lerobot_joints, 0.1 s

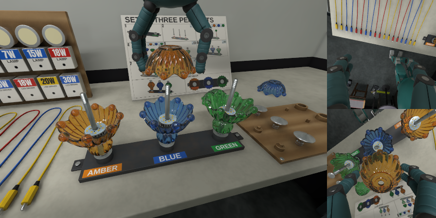R joints 101 56 -80 106 99 -84 13, 444 -120 178, 0 -1 -100, 53 85 -1, 91, tips 0 -58 146, 12 50 147, -12 50 147. L joints 10 125 10 116 -55 81 -56, 335 372 292, 0 0 -100, 7 -100 0, 126, tips 0 75 145, 12 -74 147, -12 -74 147. Torso joints 471. Base. Head -18 32. Camera 193 -27 243, 80 -26 -53, -31 -95 0
{"right_j1.pos": 101.1, "right_j2.pos": 55.8, "right_j3.pos": -80.0, "right_j4.pos": 105.6, "right_j5.pos": 98.8, "right_j6.pos": -84.2, "right_j7.pos": 13.1, "right_grip.pos": 72, "right_thumb_x.pos": 0.0, "right_thumb_y.pos": -58.0, "right_thumb_z.pos": 146.0, "right_index_x.pos": 11.5, "right_index_y.pos": 50.4, "right_index_z.pos": 147.1, "right_middle_x.pos": -11.5, "right_middle_y.pos": 50.1, "right_middle_z.pos": 146.9, "left_j1.pos": 9.7, "left_j2.pos": 125.4, "left_j3.pos": 10.5, "left_j4.pos": 116.5, "left_j5.pos": -55.0, "left_j6.pos": 81.3, "left_j7.pos": -55.6, "left_grip.pos": 100, "left_thumb_x.pos": 0.0, "left_thumb_y.pos": 75.1, "left_thumb_z.pos": 145.4, "left_index_x.pos": 11.5, "left_index_y.pos": -74.1, "left_index_z.pos": 146.5, "left_middle_x.pos": -11.5, "left_middle_y.pos": -74.1, "left_middle_z.pos": 146.5, "t1.pos": 471.2, "forward.pos": 0.0, "left.pos": 0.0, "turn_left.pos": 0.0, "pan.pos": -17.9, "tilt.pos": 32.3}

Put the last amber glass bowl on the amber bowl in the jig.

{"right_j1.pos": 103.8, "right_j2.pos": 48.2, "right_j3.pos": -78.6, "right_j4.pos": 104.1, "right_j5.pos": 99.6, "right_j6.pos": -85.8, "right_j7.pos": 16.8, "right_grip.pos": 60, "right_thumb_x.pos": 0.0, "right_thumb_y.pos": -43.0, "right_thumb_z.pos": 146.6, "right_index_x.pos": 11.5, "right_index_y.pos": 39.7, "right_index_z.pos": 147.2, "right_middle_x.pos": -11.5, "right_middle_y.pos": 36.7, "right_middle_z.pos": 146.9, "left_j1.pos": 9.8, "left_j2.pos": 125.3, "left_j3.pos": 10.4, "left_j4.pos": 116.5, "left_j5.pos": -55.0, "left_j6.pos": 81.4, "left_j7.pos": -55.5, "left_grip.pos": 100, "left_thumb_x.pos": 0.0, "left_thumb_y.pos": 75.1, "left_thumb_z.pos": 145.4, "left_index_x.pos": 11.5, "left_index_y.pos": -74.1, "left_index_z.pos": 146.5, "left_middle_x.pos": -11.5, "left_middle_y.pos": -74.1, "left_middle_z.pos": 146.5, "t1.pos": 471.1, "forward.pos": 0.0, "left.pos": 0.1, "turn_left.pos": 0.0, "pan.pos": -17.8, "tilt.pos": 32.3}
